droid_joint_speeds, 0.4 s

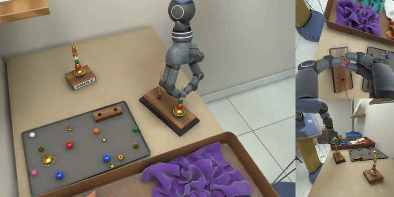R joints 95 66 -100 123 -66 12 124, 610 -273 144, -3 39 -92, 91 39 14, 5, tips 0 -15 159, 15 10 159, -15 14 160. Torso joints 703. Base. Camera 807 324 820, -9 -66 -75, -99 13 1

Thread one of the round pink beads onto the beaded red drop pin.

[0.00, 0.00, 0.00, 0.00, 0.00, 0.00, 0.00, 0.91, 0.000, -0.015, 0.003, 0.000, 0.012, 0.000, 0.000, 0.015, 0.001, 0.000, 0.000, 0.000, 0.000]
